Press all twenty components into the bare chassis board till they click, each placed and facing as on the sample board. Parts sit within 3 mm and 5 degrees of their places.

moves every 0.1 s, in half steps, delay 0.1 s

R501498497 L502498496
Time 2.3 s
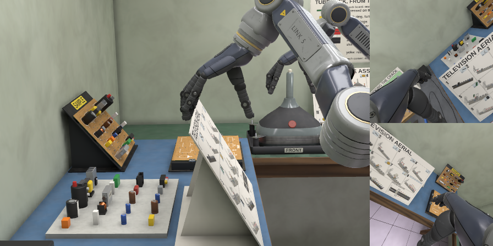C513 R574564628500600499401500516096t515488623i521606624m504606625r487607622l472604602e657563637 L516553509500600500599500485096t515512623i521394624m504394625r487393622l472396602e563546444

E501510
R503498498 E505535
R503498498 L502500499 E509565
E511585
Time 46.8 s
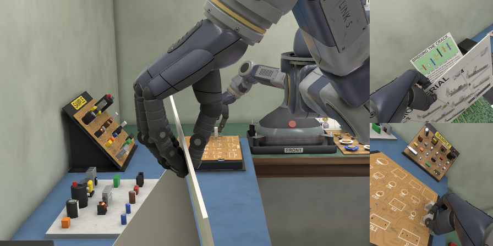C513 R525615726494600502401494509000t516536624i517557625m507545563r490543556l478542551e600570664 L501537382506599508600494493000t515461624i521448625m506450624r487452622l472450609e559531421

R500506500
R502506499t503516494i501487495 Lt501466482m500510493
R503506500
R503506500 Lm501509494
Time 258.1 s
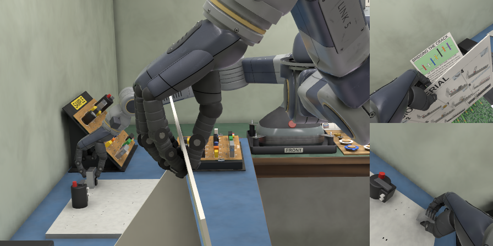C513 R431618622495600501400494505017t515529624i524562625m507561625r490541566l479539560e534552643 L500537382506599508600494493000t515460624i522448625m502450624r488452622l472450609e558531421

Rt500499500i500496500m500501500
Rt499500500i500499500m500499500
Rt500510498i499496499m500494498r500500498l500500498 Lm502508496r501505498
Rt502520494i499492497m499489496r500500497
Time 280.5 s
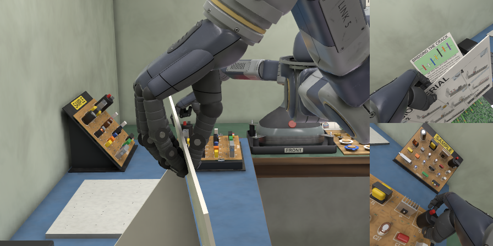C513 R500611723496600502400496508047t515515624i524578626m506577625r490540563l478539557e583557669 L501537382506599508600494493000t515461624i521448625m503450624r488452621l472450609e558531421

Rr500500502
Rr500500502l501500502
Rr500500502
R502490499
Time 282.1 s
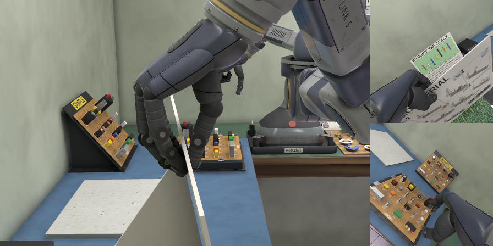C513 R540579718499600501401500486047t515515624i524578626m506577625r490540566l479539559e614543668 L501537382506599508600494493000t515461624i521448625m503450624r488451621l472450609e558531421

R535504497497496500500 Lm502509494r500503499
R518508497497498500500
R507504500
Lm499509495r501504498
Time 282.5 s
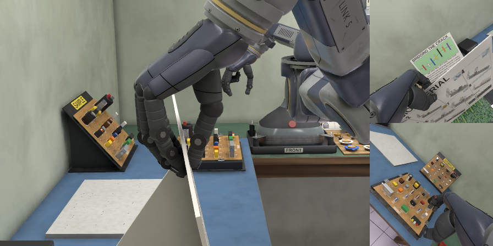C513 R545580717500600500401500484047t515515624i524578626m506577625r490540566l479539559e616544667 L501537382506599508600494493000t515461624i521448625m507450624r488451622l472450609e558531421

hold
hold
R503496500 L503492500
R503484500e500482500 L503480500e498482501
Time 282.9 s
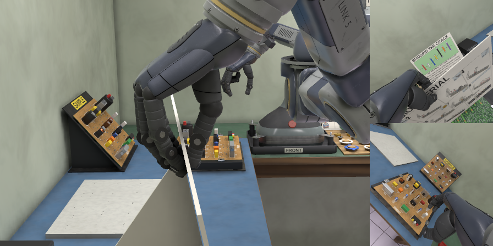C513 R545579717500600500401500484047t515515624i524578626m506577625r490540566l479539559e616543667 L501537382506599508600494493000t515461624i521448625m506450624r488451622l472450609e558531421

R503466500e498468501 L503464500e498466501
R503454500e498460501 L503452500e496454501
R503456500e498460501 L503454500e496456501
R503462500e498462501 L503460500e498462501
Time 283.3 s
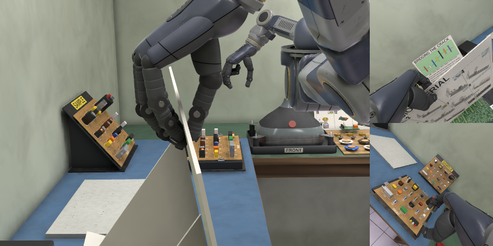C513 R545571717500600500401500484047t515515624i524578626m506577625r490540566l479539559e616535667 L501528382506599508600495493000t515461624i521448625m506450624r488451622l472450609e558522422

R503466500e500466500 L503466500e500466500
R503468500e500470500 L503468500e499470498
R503466500e500466500 L503464500e500466500
R502472499e500468500 L503466500e502468499
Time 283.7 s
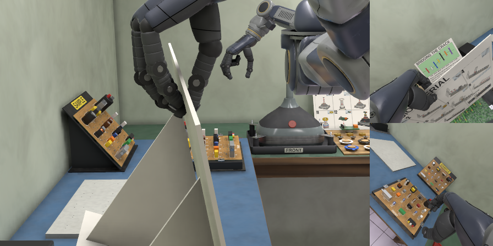C513 R545563717500600500401500484047t515515624i524578626m506577625r490540566l479539559e616528667 L501521382506599508600494493000t515461624i521448625m506450624r488451622l472450609e558515422

R503484500e500476500 L503480500e505480497
hold
hold
hold
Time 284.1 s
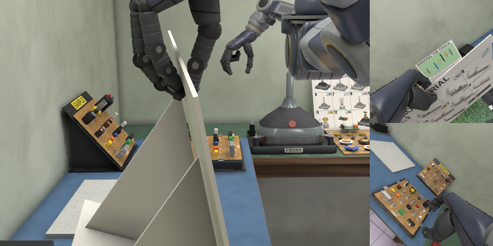C513 R545562717500600500401500484047t515515624i524578626m506577625r490540566l479539559e616525667 L501519382506599508600494493000t515461624i521448625m506450624r488451622l472450609e558513421

hold
hold
B497494500
B492483501
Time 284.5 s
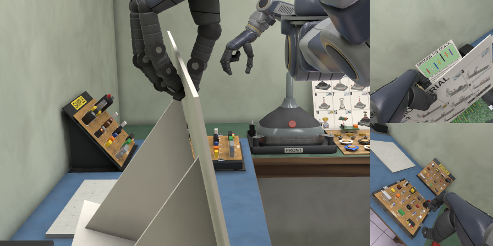C513 R545561718500600500401500484047t515515624i524578626m506577625r490540566l479539559e617525667 L501519382506599508600494493000t515461624i521448625m506450624r488451622l472450609e559513422

L508494504 B485469502
B479458502
B476452502
B476451502
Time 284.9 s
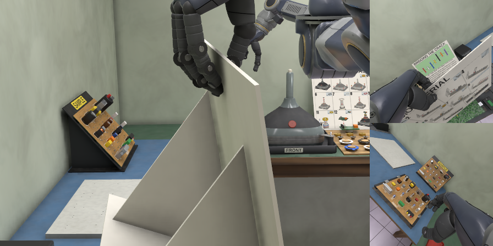C513 R558561732500600500401500483047t515515624i524578626m506577625r490540566l479539559e629525681 L516518396506599508600495494000t515461624i521448625m506450624r488451621l472450609e573513435

Lt503467482 B477454502
B481461501
B487473501
B494487501
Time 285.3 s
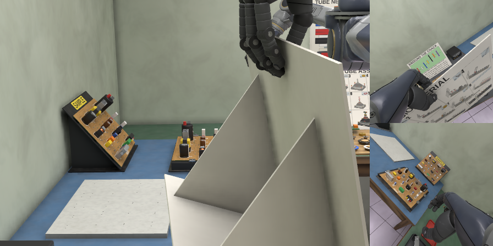C513 R571562746499600499402499483047t515515624i524578626m506577625r490540566l479539559e642525695 L530518410506600508600495494000t516461624i521448625m506450624r488451622l472450609e586513449

hold
hold
hold
hold
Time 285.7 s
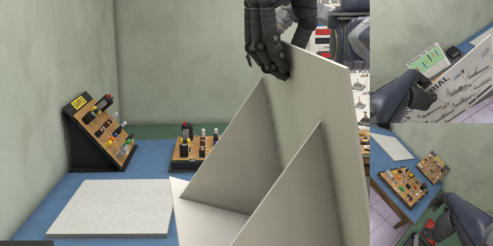C513 R569561745500600500402500483047t515515624i524578626m506577625r490540566l479539559e642525696 L529519409506599509600494494000t516461624i521448625m506450624r488451621l472450609e587513449

hold
hold
hold
hold
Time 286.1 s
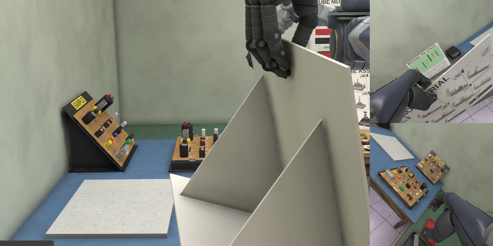C513 R570561746500600500402500483047t515515624i524578626m506577625r490540566l479539559e642525696 L530518410506599508600495494000t516461624i521448625m506450624r488451622l472450609e587513450

hold
hold
Le487508499
hold
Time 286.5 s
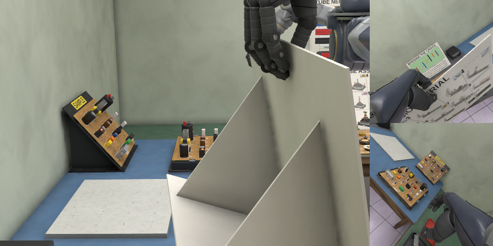C513 R570561745500600500402500483047t515515624i524578626m506577625r490540566l479539559e642525696 L530519410506599508600495494000t516461624i521448625m506450624r488451622l472450609e586514449

L500498507
L491502518500502500500
L481506535501506502500
L469508558501508504500
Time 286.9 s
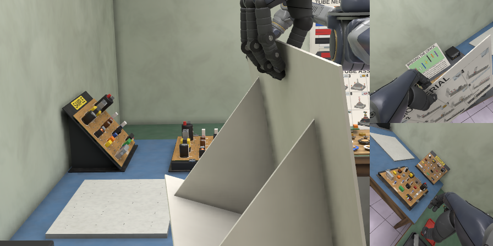C513 R570561745500600500402500483047t515515624i524578626m506577625r490540566l479539559e642525696 L527520414506599508600495492000t516461624i521448625m506450624r488451621l472450609e585517449

L460510576501508504500
L457512588502510503500
L458514597501512502500
R503500501 L464514603501510502500
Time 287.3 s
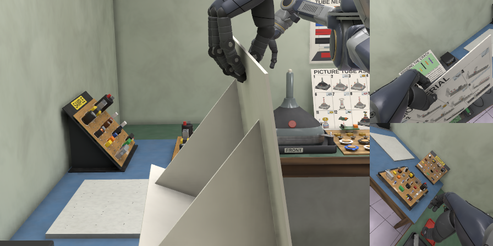C513 R570561746500600500402500483047t515515624i524578626m506577625r490540566l479539559e642525696 L517523433504600508599497485000t516461624i521448625m506450624r488451622l472450609e582528449

L474514606501510502500
L485514608501510502500e487538506
L493512609501510502500t504467482m499510495e487532506
L500510609502508499500e483528507
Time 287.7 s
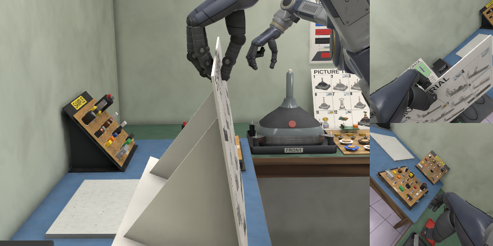C513 R570561746500600500402500483047t515515624i524578626m506577625r490540566l479539559e642525696 L513527457504600507597498478000t516461624i521448625m506450624r488451621l472450609e579537450

L503510610502508499500e480520506
L503508610501508497500e491502501
L505508609501508497500e494488499
L508508609501508494500e483486500
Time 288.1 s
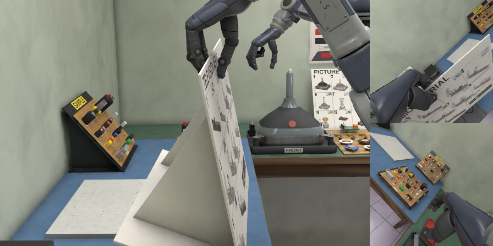C513 R570561746500600500402500483047t515515624i524578626m506577625r490540566l479539559e642525696 L513529481506600506596496472000t516461624i521448625m505450624r488452621l472450609e577539451

L510508610501506494500e482476498
L510508610499506496500e485462496
L508508609499506496500e467460501
L508506609501506494500e451458507
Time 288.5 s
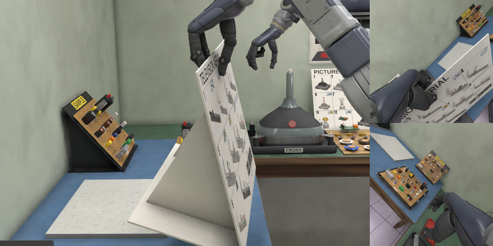C513 R570561746500600500402500483047t515515624i524578626m506577625r490540566l479539559e642525696 L515532506511599505594492467000t516461624i521448625m505450624r488452621l472450609e571532451

L508506609501506494500e454438507
L508506609499506496500e450428515
L510506610499506496500e432436528
L510504610499504496500e421440537
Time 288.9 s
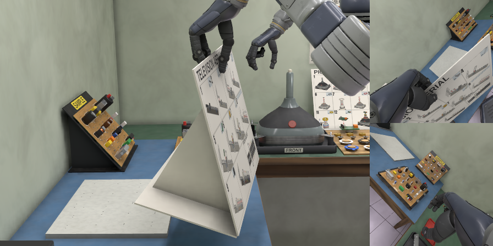C513 R570561746500600500402500483047t515515624i524578626m506577625r490540566l479539559e642525696 L517534530515599503592487463000t516461624i521448625m505450624r488452621l472450609e559518455

L509506608498504494500e403454557
L509508608498504494500e384484578
L505516606499502491500e381508595
L505530599498500490500e402508594
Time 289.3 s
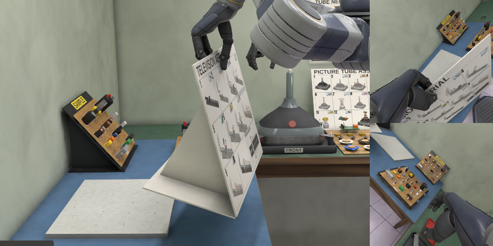C513 R570561746500600500402500483047t515515624i524578626m506577625r490540566l479539559e642525696 L519536554521598501590481461000t516461624i521448625m505450624r488452621l472450609e535513471

L505548581498496490500e438498575
L505564553497488492500e469492543
L502570528498484494500e484502523
L500562514499484496500e487514514
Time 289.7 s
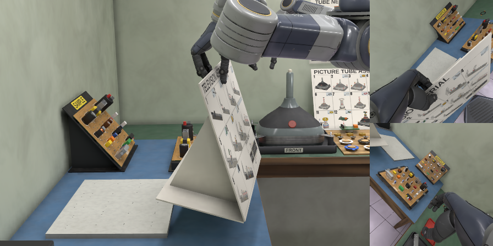C513 R570562746500600500402500483047t515515624i524578626m506577625r490540566l479539559e643525695 L520550568528596500591474468000t516461624i521448625m505450624r488452621l472450609e526513483

L500550507501488497500m500509495r500502499e491516511
L499534503501490497500e495512506
L501520502e496508505
L502506499500498500500e498504504
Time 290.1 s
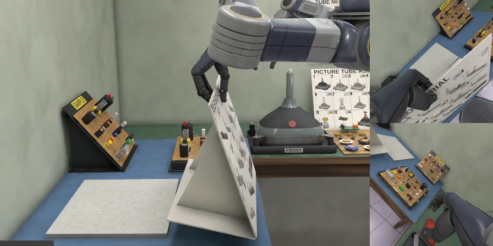C513 R570562746500600500402500483047t515515624i524578626m506577625r490540566l479539559e642525695 L520559570530595502593472475000t516461624i521448625m504450624r488452621l472450609e524516484

Le500498500
hold
hold
hold
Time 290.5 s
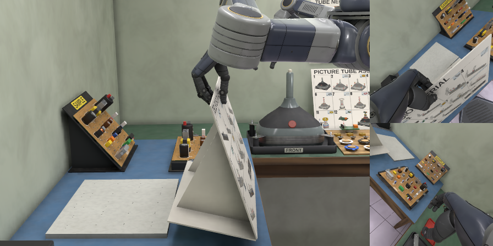C513 R570561746500600500402500483047t515515624i524578626m506577625r490540566l479539559e642525695 L520559570529596502593472475000t516461624i521448625m504450624r488452621l472450609e524516484

hold
L499500496
hold
L501498494
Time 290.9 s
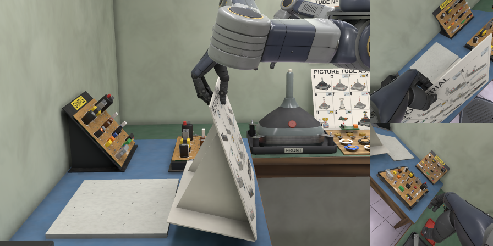C513 R570562746500600500402500483047t515515624i524578626m506577625r490540566l479539559e642525695 L519559570530596502593472475000t516461624i521448625m504450624r488452621l472450609e525516484

hold
hold
L502512499498496497500
L499526498497492495500
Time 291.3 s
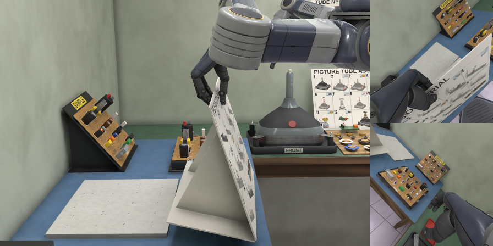C513 R570561746500600500402500483047t515515624i524578626m506577625r490540566l479539559e642525695 L520560569530595501593471476000t516461624i521448625m504450624r488452621l472450609e524516484

L492532498497492492500
L484534499499494488500
L476530497500498486500
L467522498499500484500
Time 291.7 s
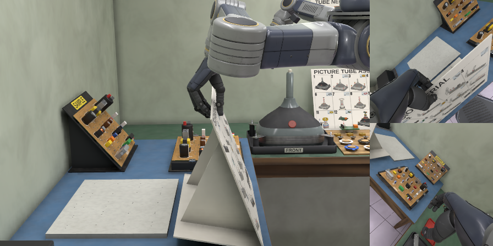C513 R570562746500600500402500483047t515515624i524578626m506577625r490540566l479539559e642525695 L516568570538592501591463481000t516461624i521448625m504450624r488452621l472450609e523521485

L463518499499500484500
L466520500500500486500e494512509
L472516498501500487500t503466482
L481512496500500490500
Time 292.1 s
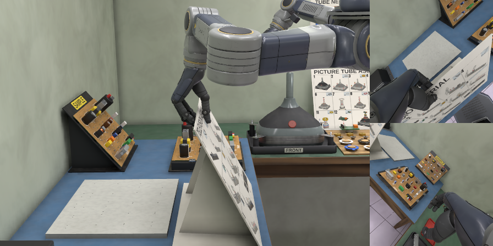C513 R570562746500600500402500483047t515515624i524578626m506577625r490540566l479539559e642525695 L509572570549587501586452481000t516461624i521448625m504450624r488452621l472450609e522524487

L491506497
hold
hold
hold
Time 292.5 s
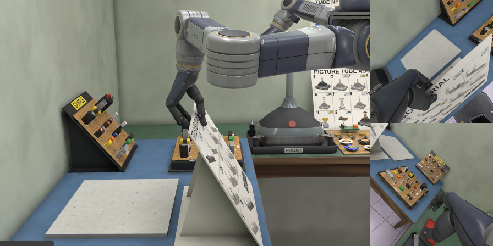C513 R570562746500600500402500483047t515515624i524578626m506577625r490540566l479539559e643525695 L508572570550586501585451481000t516461624i521449625m504450624r488452621l472450609e522525488

Lt501473487i498517491m500507496
Lt500491497i499506498m500502499r500501500
L501500497t500501500i500499500m500499500r500499500l500499500
Lt500502500i500498500m500498500r500497500l500497500
Lt500502500i500497500m500496500r500496500l500496500
Lt500503499i500496500m500495500r500495500l500495500
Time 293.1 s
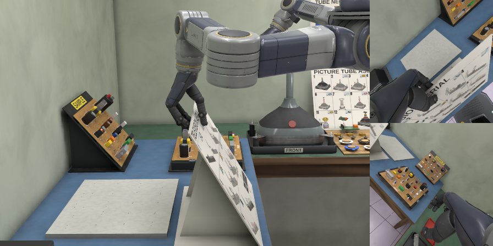C513 R570562746500600500402500483047t515515624i524578626m506577625r490540566l479539559e642525695 L507572570550586501585451481003t516464624i521446625m504448624r488449621l472448609e522525488

Lt500511500i500488501m500486501r500487500l500485500
Lt500512500i500486500m500485501r500483500l500484500
Lt499508500i500489500
Li500495500l500493500
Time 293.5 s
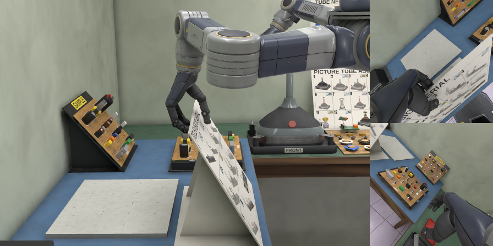C513 R570562746500600500402500483047t515515624i524578626m506577625r490540566l479539559e642525695 L507572570550586501585451481028t515475624i521433625m504432625r488433621l472432609e522525488

Lr500497500
Lr500499500
hold
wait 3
L496486498499500503500t500509500i500491500m500490500r500491500l500491500
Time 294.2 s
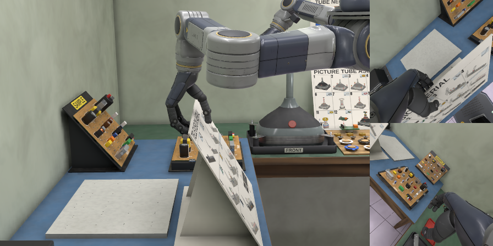C513 R570562746500600500402500483047t515515624i524578626m506577625r490540566l479539559e642525695 L507572570550586501585451481030t515476624i521431625m504431625r488430621l472428610e522525488

L490472500500500507500t500510500i500490500r500490500l500490500
L483454500501502512500m500492500
L477440502503504515500e499466503
L474432501504504517500e501460504
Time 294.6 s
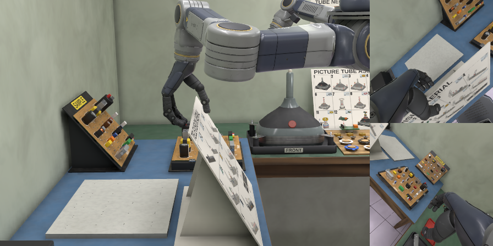C513 R570562746500600500402500483047t515515624i524578626m506577625r490540566l479539559e642525695 L504565570545589500588456480049t515485624i521421625m504421625r488421621l472419610e522522488

L474434498503504518500e503464501
L477442499501504516500e502468503
L482454498502502513500
L487466499501502509500
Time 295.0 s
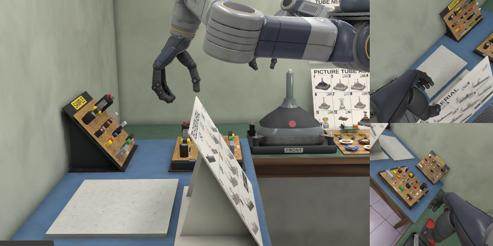C513 R570562746500600500402500483047t515515624i524578626m506577625r490540566l479539559e642525695 L498551571532595501592469476050t515486624i521421625m504421625r488420621l472419610e522513489

L492476498502502506500
hold
hold
L501500497
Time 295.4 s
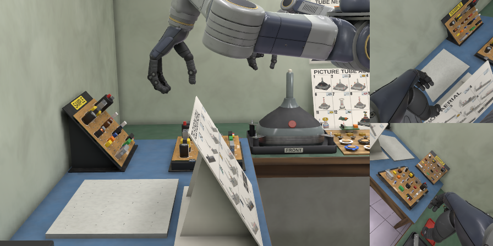C513 R570562746500600500402500483047t515515624i524578626m506577625r490540566l479539559e642525695 L496548571530595501593471475050t515486624i521421625m504421625r488420621l472419610e522512489

hold
hold
hold
hold
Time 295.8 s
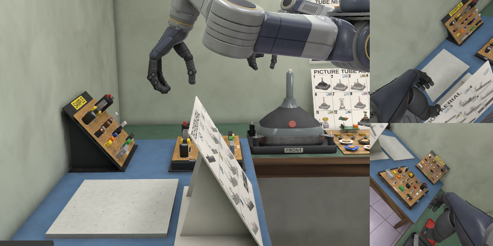C513 R570562746500600500402500483047t515515624i524578626m506577625r490540566l479539559e642525695 L496548571530595501593471475050t515486624i521421625m504421625r488420621l472419610e522512489

hold
hold
hold
hold
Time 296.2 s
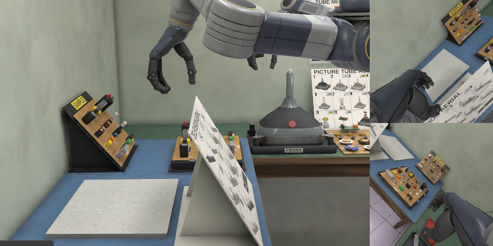C513 R570562746500600500402500483047t515515624i524578626m506577625r490540566l479539559e642525695 L496548571530595501593471475050t515486624i521421625m504421625r488420621l472419610e522512489

hold
hold
hold
hold
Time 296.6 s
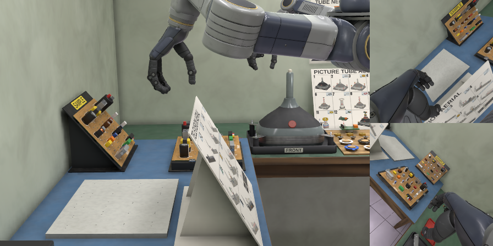C513 R570562746500600500402500483047t515515624i524578626m506577625r490540566l479539559e642525695 L496548571530595501593471475050t515486624i521421625m504421625r488420621l472419610e522512489

done
